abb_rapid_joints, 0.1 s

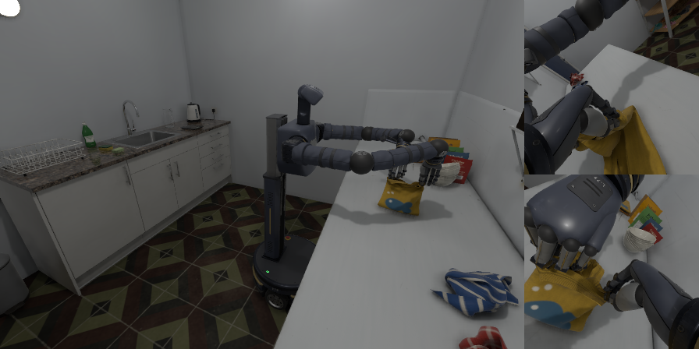R joints 93 17 -81 51 111 -76 -48, 657 -51 1025, 0 -4 -100, 16 99 -4, 0, tips 16 39 124, 22 52 126, 6 50 125, -12 47 122, -28 48 109. L joints 87 24 -76 81 117 -68 -46, 529 -30 1025, -2 -15 -99, 16 98 -15, 0, tips 15 -38 125, 22 -52 126, 6 -52 127, -12 -47 121, -28 -49 110. Torso joints 653. Base. Camera 429 -1278 1525, -41 82 -41, 90 44 -1
T_ROB_R: MoveAbsJ [93.0,17.1,-80.6,51.1,111.3,-75.7,-48.2], vmax, fine, tool0;
T_ROB_R: g_MoveTo 0.0;
T_ROB_R: Set_thumb [15.6,39.2,124.3];
T_ROB_R: Set_index [22.3,51.7,125.9];
T_ROB_R: Set_middle [5.9,50.3,124.8];
T_ROB_R: Set_ring [-12.4,47.2,122.0];
T_ROB_R: Set_little [-27.8,48.5,109.4];
T_ROB_L: MoveAbsJ [86.7,23.9,-76.2,81.1,116.5,-68.1,-45.7], vmax, fine, tool0;
T_ROB_L: g_MoveTo 0.0;
T_ROB_L: Set_thumb [15.2,-37.8,124.8];
T_ROB_L: Set_index [21.6,-51.8,126.1];
T_ROB_L: Set_middle [6.5,-51.7,126.5];
T_ROB_L: Set_ring [-12.3,-47.2,121.3];
T_ROB_L: Set_little [-27.9,-49.1,109.5];
Set_torso [653.0];
Set_base [0.0,0.0,0.0];

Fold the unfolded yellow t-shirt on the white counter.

T_ROB_R: MoveAbsJ [92.0,13.8,-80.8,48.5,110.1,-74.5,-48.1], vmax, fine, tool0;
T_ROB_R: Set_thumb [20.5,78.9,101.2];
T_ROB_R: Set_index [18.3,28.5,113.7];
T_ROB_R: Set_middle [4.9,39.7,118.6];
T_ROB_R: Set_ring [-12.4,47.1,122.0];
T_ROB_R: Set_little [-27.7,48.4,109.4];
T_ROB_L: MoveAbsJ [84.6,26.7,-75.5,81.7,116.8,-68.9,-48.3], vmax, fine, tool0;
T_ROB_L: Set_thumb [20.3,-78.9,101.7];
T_ROB_L: Set_index [18.9,-26.5,114.1];
T_ROB_L: Set_middle [4.8,-38.2,119.5];
T_ROB_L: Set_ring [-12.3,-47.1,121.3];
T_ROB_L: Set_little [-27.5,-49.8,109.5];
